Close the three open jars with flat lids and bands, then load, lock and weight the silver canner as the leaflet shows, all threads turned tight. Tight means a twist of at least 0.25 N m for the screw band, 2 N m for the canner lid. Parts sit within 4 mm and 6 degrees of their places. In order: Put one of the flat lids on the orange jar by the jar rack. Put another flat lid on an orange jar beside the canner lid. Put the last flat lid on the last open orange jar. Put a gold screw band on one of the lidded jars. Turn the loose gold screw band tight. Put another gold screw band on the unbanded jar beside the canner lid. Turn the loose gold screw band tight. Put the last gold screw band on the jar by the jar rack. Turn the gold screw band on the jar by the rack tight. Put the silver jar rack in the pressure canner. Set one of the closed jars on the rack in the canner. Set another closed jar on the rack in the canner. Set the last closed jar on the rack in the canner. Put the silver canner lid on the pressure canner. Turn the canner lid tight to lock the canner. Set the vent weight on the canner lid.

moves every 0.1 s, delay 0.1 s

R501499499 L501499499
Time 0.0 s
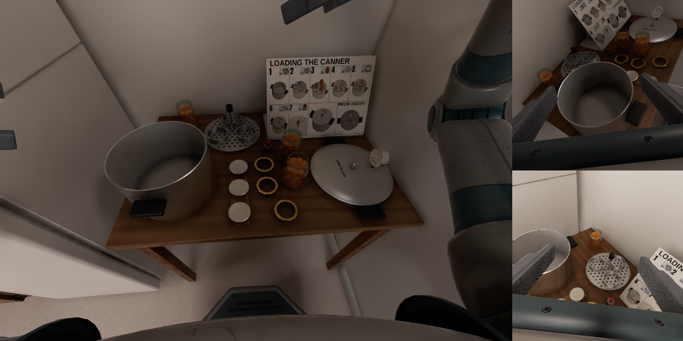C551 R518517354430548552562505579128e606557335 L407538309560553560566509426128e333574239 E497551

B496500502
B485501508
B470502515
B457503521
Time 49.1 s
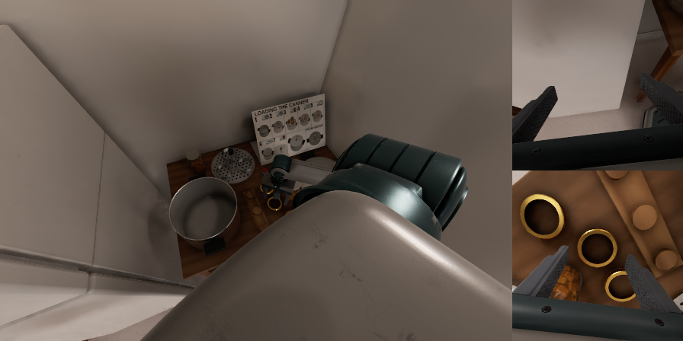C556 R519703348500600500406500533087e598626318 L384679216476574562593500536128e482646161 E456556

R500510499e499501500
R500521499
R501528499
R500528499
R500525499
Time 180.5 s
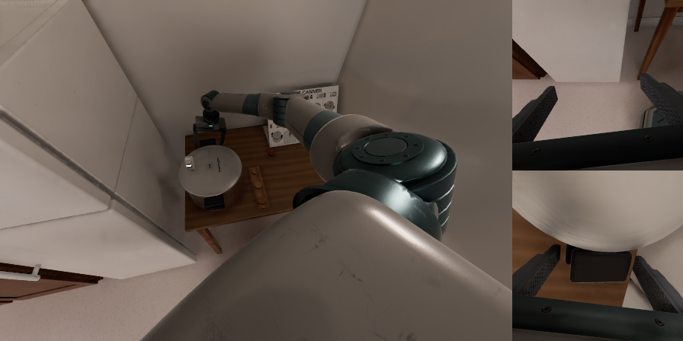C556 R436679411475597495406475478112e525592375 L384679215476575562593500536128e483646161 E456556

R519452502511478495491e520470514
R536461505517465490482
R552473508521455487500
R561482509521451484490
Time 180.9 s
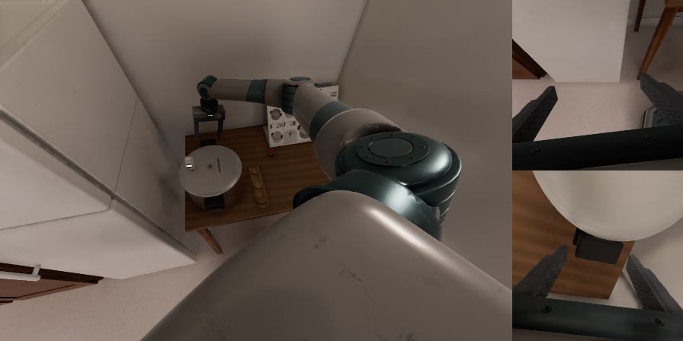C556 R441665412480598501411483457091e531585378 L384679215476574562593500536128e483646161 E456556

R567492510519449481500
R569497510518449479491
R570503510516450476500
R571507510514451474490e536485499
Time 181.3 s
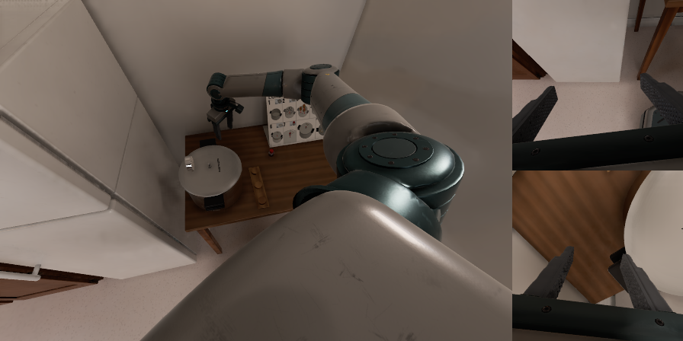C556 R465661417496598520457517411072e549577380 L384679215476574562593500536128e482646161 E456556

R571512510511452472500e532487498
R571517510510452470492e529490497
R570524510508453468500
R569531509506454466500
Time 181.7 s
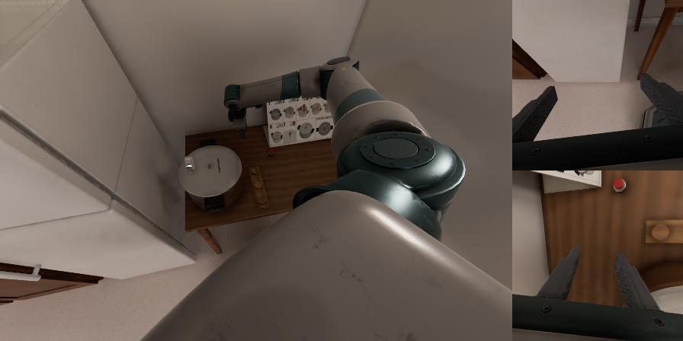C556 R486665420510593534511533406054e557573380 L384679215476575562593500536128e482646161 E456556

R564540509504458466500
R558549508502461466500
R547558506501466469500
R536562504500472473500e478530496
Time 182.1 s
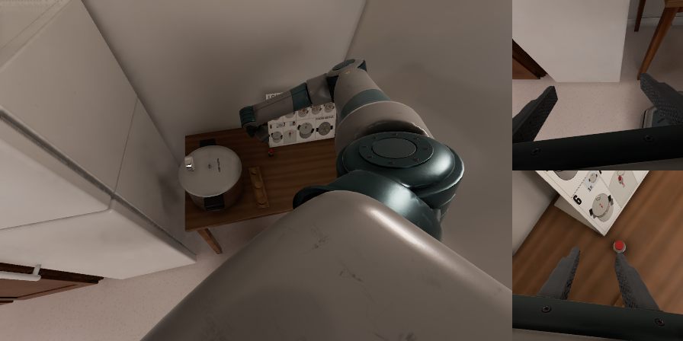C556 R508678424523584548566522429054e562576378 L384679215476575562593500536128e482646161 E456556

R522556501500480480500
R512544500500487487500
R504526499
hold
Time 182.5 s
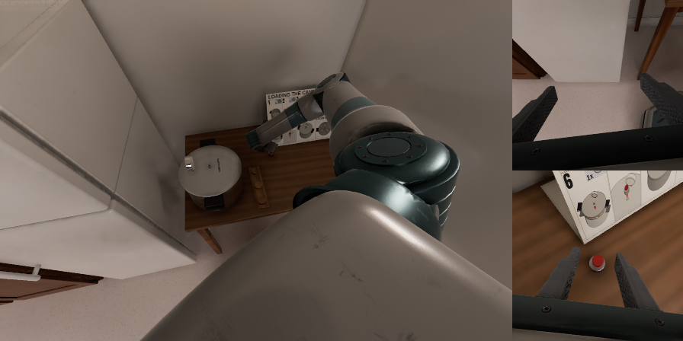C556 R517698425531577556587501450054e555585377 L384679215476575562593500536128e482646161 E456556

hold
R501499499
hold
R500499499500500499500
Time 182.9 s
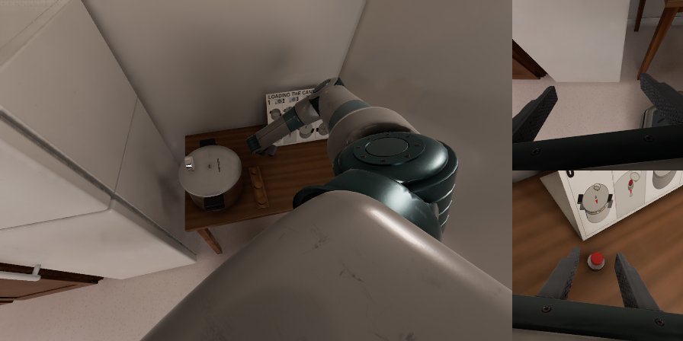C556 R518701426531577556588500452054e553587376 L384679215476575562593500536128e482646161 E456556

hold
hold
hold
hold
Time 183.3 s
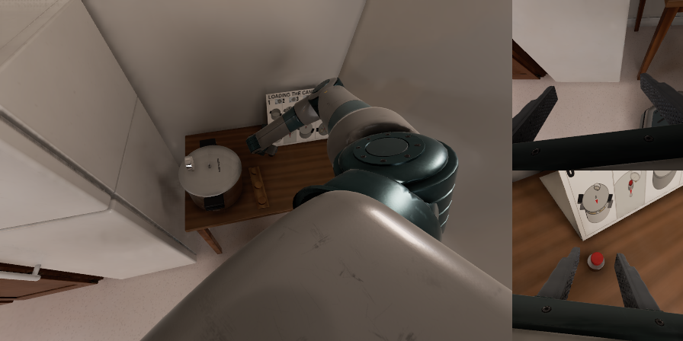C556 R518701426532576556588499452054e553587376 L384679215476575562593500536128e482646161 E456556

hold
R500498498
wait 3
R502509502501500501500
R504520505
R505527506
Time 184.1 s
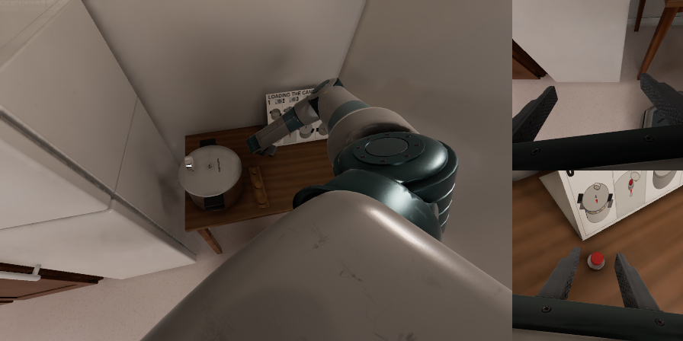C556 R518703426531576557588500452054e553588376 L384679215476575562593500536128e482646161 E456556

R504527506500500501500
R503523505
R502519503
R501512501
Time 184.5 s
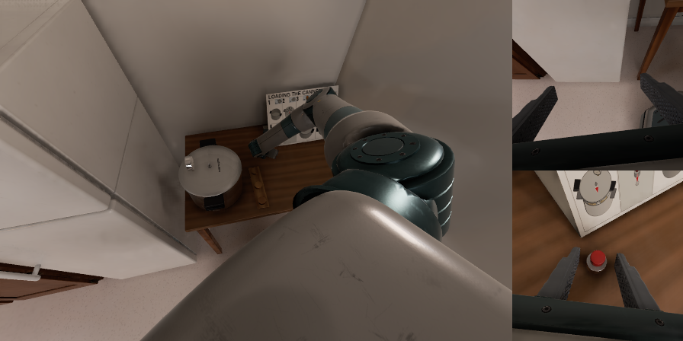C556 R520712428531577556588500452054e550594374 L384679215476575562593500536128e482646161 E456556

hold
hold
R499498499501500500460
R500498499500500500460
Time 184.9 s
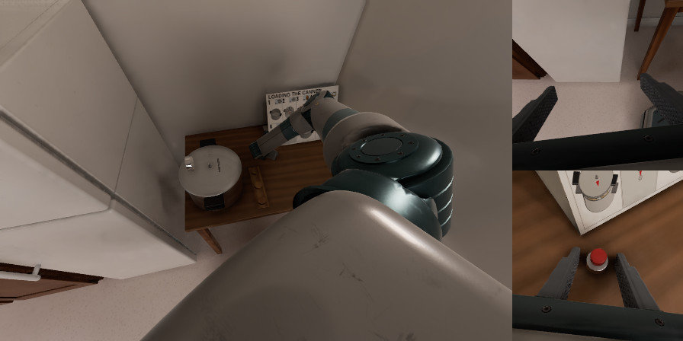C556 R520714429531577557588500452054e549596373 L384679215476575562593500536128e482646161 E456556

R500498499500500500460
R500499499500500500469
hold
hold
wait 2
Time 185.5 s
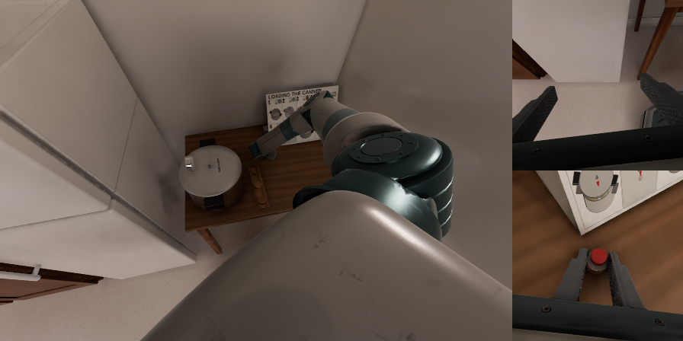C556 R520714429531576557588500452031e548596373 L384679215476575562593500536128e482646161 E456556

R499484499
R498469498500499500500e511477509
R493448496501496500500
R487436491500493500500
R478430484500491500500
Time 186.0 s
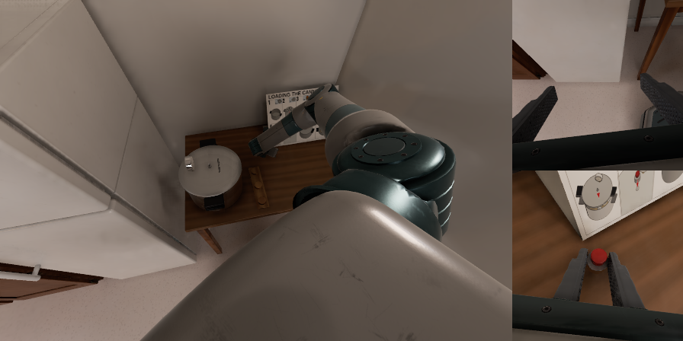C556 R519706428530576557588501453031e552590375 L384679215476575562593500536128e482646160 E456556

R469431479500489500500
R461437474501487500500
R454442470501486499500
R448448466500485499500e490482507
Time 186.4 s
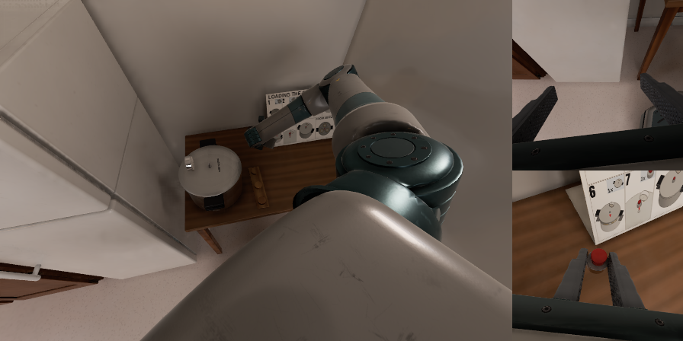C556 R510684422522576561593501465031e559578378 L384679215476574562593500536128e482646161 E456556

R445453463500485499500e482484508
R442458461500485500500e475487508
R440463459500485500500
R438468458500485500500
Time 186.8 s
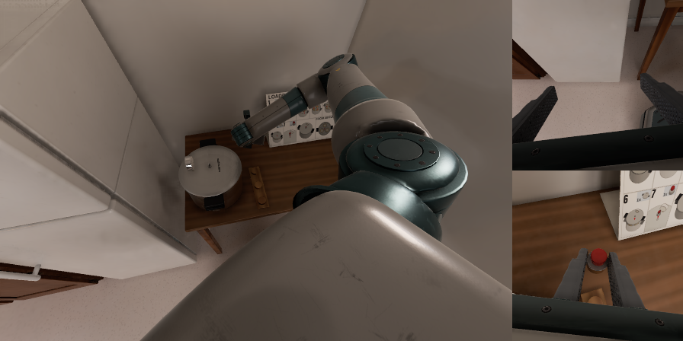C556 R492668411511576564598501482031e555572381 L384679215476575562593500536128e482646161 E456556

R437472457500484500500
R436476456500484500500
R435480456500485500500e448499502
R435485455500486500500
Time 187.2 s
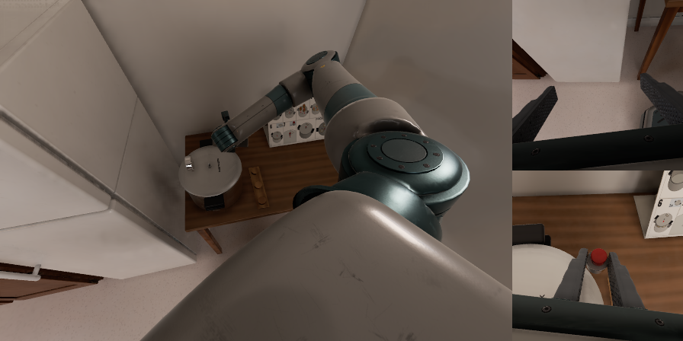C556 R471658397500576565600501500031e542571382 L384679215476575562593500536128e482646161 E456556

R437491456500487500500
R447496462500489500500
R460499471500492501500
R477500482500495501500
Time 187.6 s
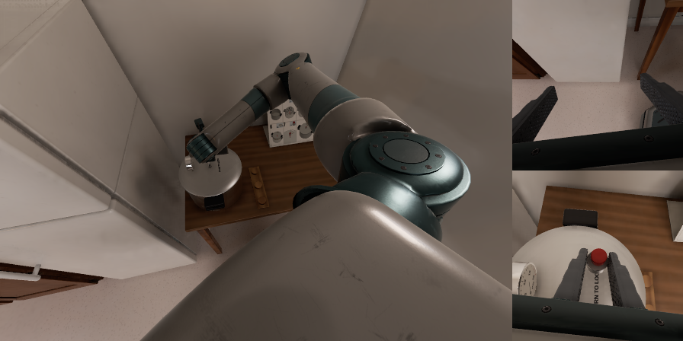C556 R448655381489576564599500516031e521573381 L384679215476575562593500536128e483646161 E456556

R490500491
hold
hold
hold
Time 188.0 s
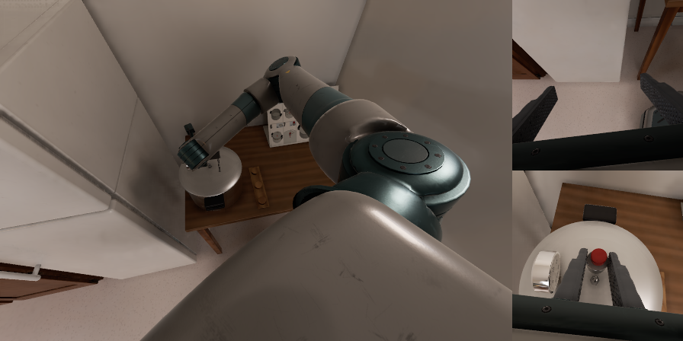C556 R444655378487576563598501519031e518574380 L384679215476574562593500536128e483646161 E456556

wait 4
R501499500
hold
hold
hold
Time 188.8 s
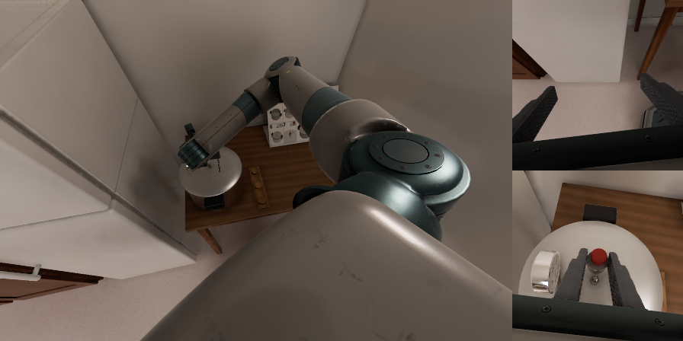C556 R444655378487576563598501519031e519574380 L384679215476574562593500536128e483646161 E456556

R502502494
R503505489
R504508486
R504509487
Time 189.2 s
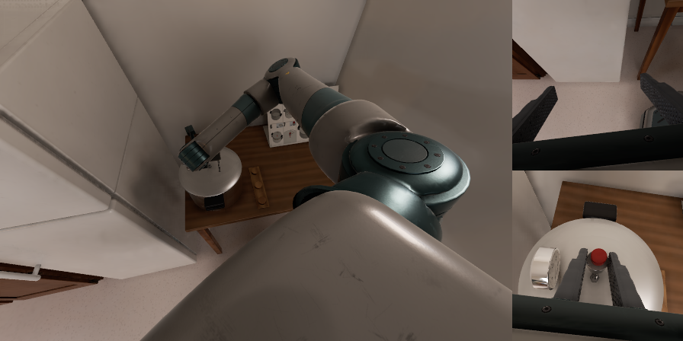C556 R444657377487576563598501519031e518575380 L384679215476575562593500536128e483646161 E456556

R503510491
R502509495
hold
R500502498
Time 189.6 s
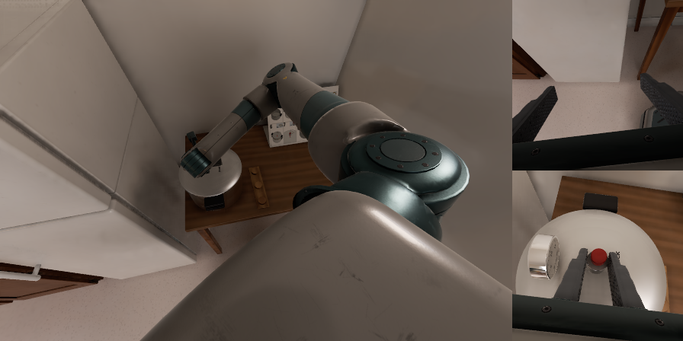C556 R445660374487576563598501519031e517578379 L384679215476575562593500536128e483646161 E456556

hold
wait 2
R501499499
R501501499
R501503499
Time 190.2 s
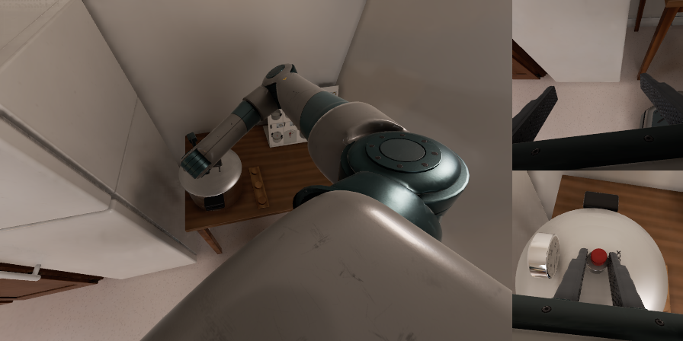C556 R445661374487576563598501519031e517579379 L384679215476574562593500536128e483646161 E456556

R501504499
R501505499
R500505499
R500505499
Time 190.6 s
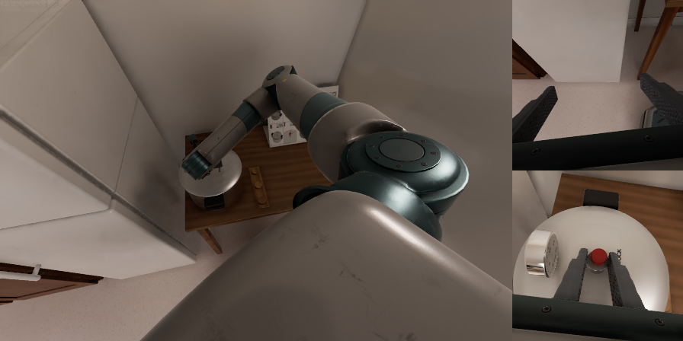C556 R445663374487576563598501519031e517580378 L384679215476575562593500536128e483646161 E456556

R500504499
R501504499
R501504499
R501505499
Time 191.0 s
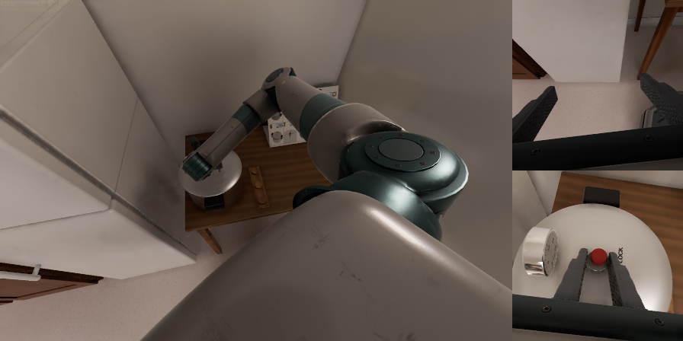C556 R445664374487576563598501519031e517581378 L384679215476574562593500536128e483646161 E456556

hold
hold
hold
R501500499500500500514
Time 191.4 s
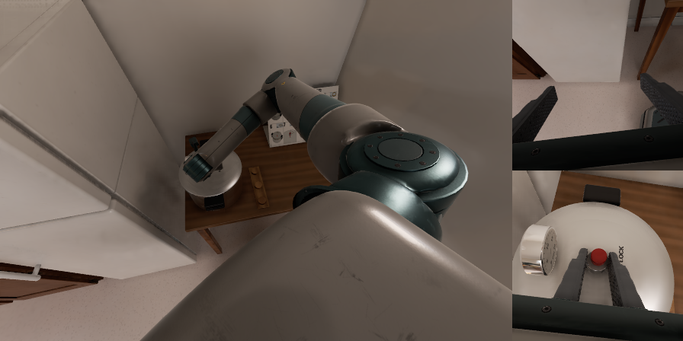C556 R445665374487576563598501519031e517581378 L384679215476574562593500536128e483646161 E456556

hold
hold
hold
R501493499
R501483499
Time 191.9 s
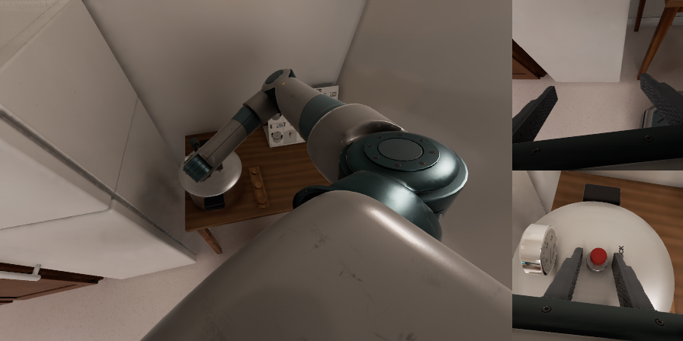C556 R445666374487576563598501519045e517582378 L384679215476574562593500536128e483646161 E456556

R501472494500500500511e498483505
R503463486
R505459474500500500520
R508462463
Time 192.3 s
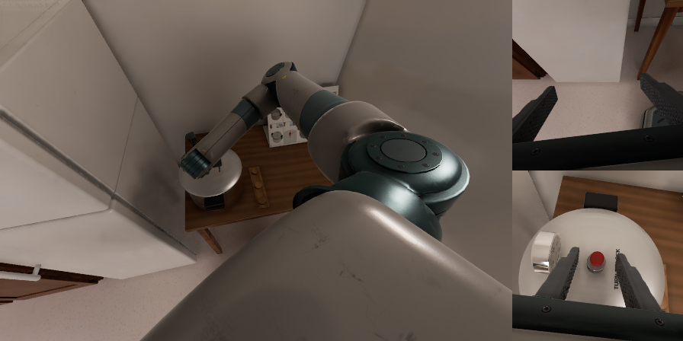C556 R446655370486576563598501520076e516576379 L384679215476574562593500536128e483646161 E456556

R509466456500500500514
R510469453e467485495
R509473457e461475495
R507477465e459469494
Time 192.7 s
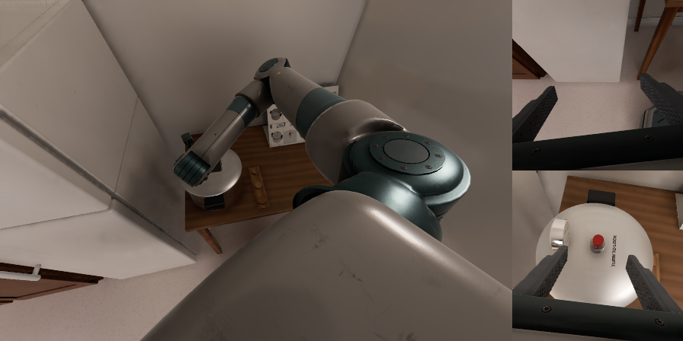C556 R448645357486576563598502520090e511574379 L384679215476574562593500536128e482646161 E456556

R506485476e471477495
Re482485496
hold
hold
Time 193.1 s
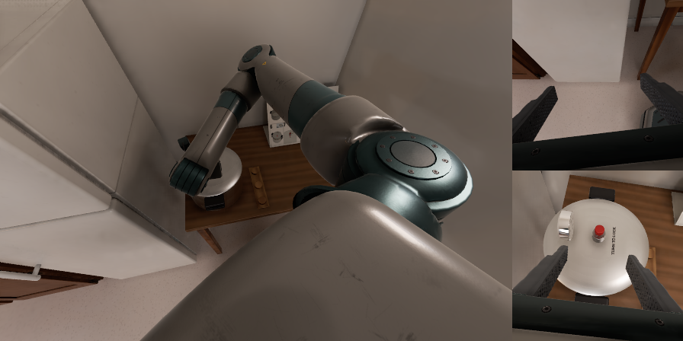C556 R450641350486576563598501520090e501566377 L384679216476574562593500536128e483646161 E456556

hold
hold
hold
hold
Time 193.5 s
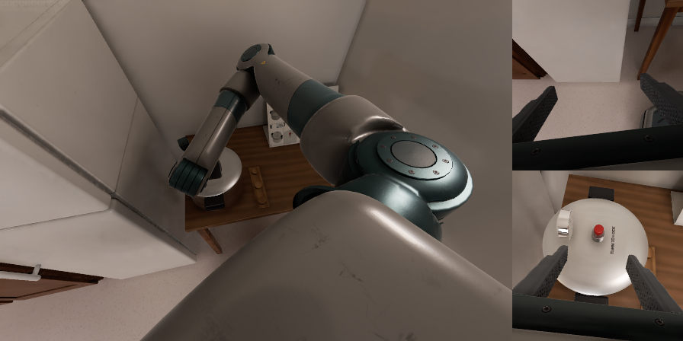C556 R450641350487576563598501520090e500565377 L384679215476574562593500536128e483646161 E456556

hold
hold
hold
hold
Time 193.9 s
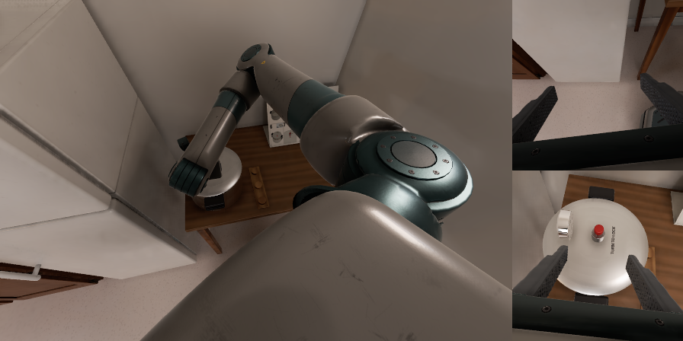C556 R450641350487576563598501520090e500565377 L384679215476574562593500536128e483646161 E456556

hold
hold
hold
hold
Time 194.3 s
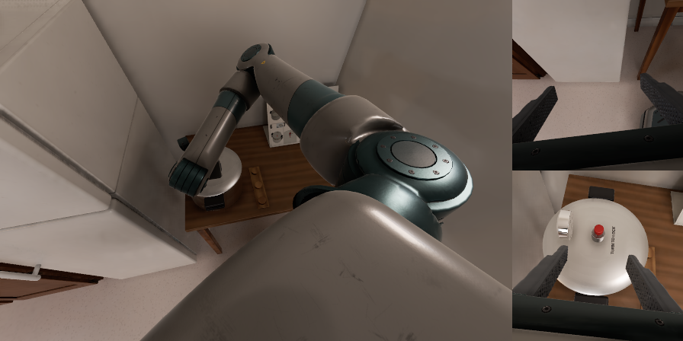C556 R450641350487576563598501520090e500565377 L384679215476574562593500536128e483646161 E456556

done
